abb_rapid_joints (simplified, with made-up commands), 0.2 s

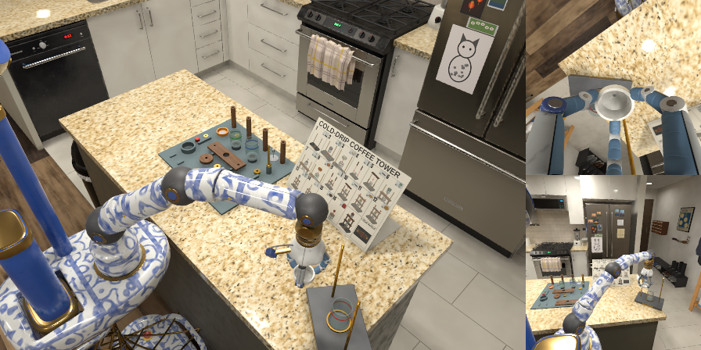R joints 52 45 -14 46 12 90 -93, 379 -488 233, 2 2 -100, 86 51 3, 51, tips 0 -32 146, 31 17 146, -27 19 146. Torso joints 591. Base. Camera -107 -892 1163, 48 56 -68, 76 -65 0
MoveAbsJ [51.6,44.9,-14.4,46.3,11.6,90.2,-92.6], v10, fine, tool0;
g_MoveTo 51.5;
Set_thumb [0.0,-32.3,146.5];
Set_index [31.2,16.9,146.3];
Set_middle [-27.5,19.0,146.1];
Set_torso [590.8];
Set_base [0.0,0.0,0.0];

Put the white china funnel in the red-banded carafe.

MoveAbsJ [51.7,45.1,-14.4,45.9,11.6,90.3,-92.7], v150, fine, tool0;
g_MoveTo 37.0;
Set_thumb [0.0,-24.4,144.0];
Set_index [20.6,10.5,143.2];
Set_middle [-17.2,14.2,143.1];
Set_base [-2.1,-21.5,0.2];
